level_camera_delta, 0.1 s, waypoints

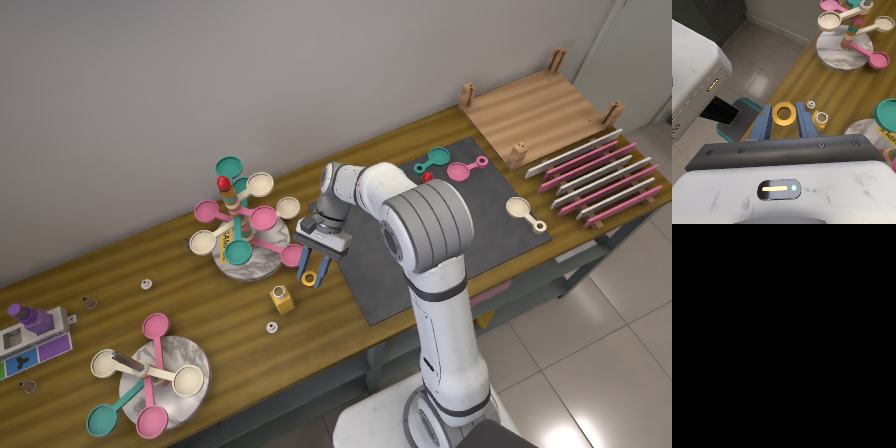R -102 936 389, -33 71 -62, -88 0 48, 33. Base. Camera 1193, -4 87 48, 100 5 0

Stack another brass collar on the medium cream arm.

R449473483500504501494 B500500500
